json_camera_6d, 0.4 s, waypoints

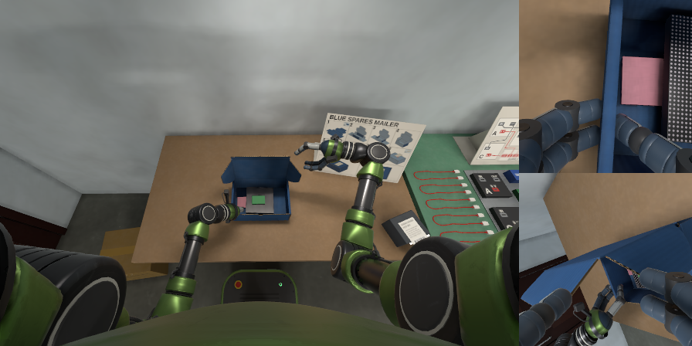R 165 -54 797, -74 19 65, 61 60 51, 53, tips 0 -35 146, 12 35 147, -12 35 146. L -121 156 931, 0 6 100, 100 0 0, 4, tips 0 12 144, 12 -9 145, -12 -9 145. Base. Head 0 60. Camera 1771, 0 -50 -87
{"right": {"position": [0.165, -0.054, 0.797], "rotation": [0.293, -0.774, 0.561, 0.611, 0.603, 0.513], "gripper": 0.053, "thumb": [0.000, -0.035, 0.146], "index": [0.012, 0.035, 0.147], "middle": [-0.012, 0.035, 0.146]}, "left": {"position": [-0.121, 0.156, 0.931], "rotation": [-0.002, -0.998, 0.060, 1.000, -0.002, 0.001], "gripper": 0.004, "thumb": [0.000, 0.012, 0.144], "index": [0.012, -0.009, 0.145], "middle": [-0.012, -0.009, 0.145]}, "base": [0.000, 0.000, 0.000], "head": [-0.001, 1.049]}

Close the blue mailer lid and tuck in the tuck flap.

{"right": {"position": [0.103, -0.056, 0.803], "rotation": [0.226, -0.832, 0.507, 0.571, 0.535, 0.623], "gripper": 0.050, "thumb": [0.000, -0.034, 0.145], "index": [0.012, 0.032, 0.147], "middle": [-0.012, 0.032, 0.146]}, "left": {"position": [-0.121, 0.159, 0.935], "rotation": [-0.002, -0.998, 0.067, 1.000, -0.002, 0.000], "gripper": 0.000, "thumb": [0.000, -0.008, 0.134], "index": [0.012, 0.007, 0.138], "middle": [-0.012, 0.007, 0.138]}, "base": [0.000, 0.000, 0.000], "head": [-0.002, 1.049]}
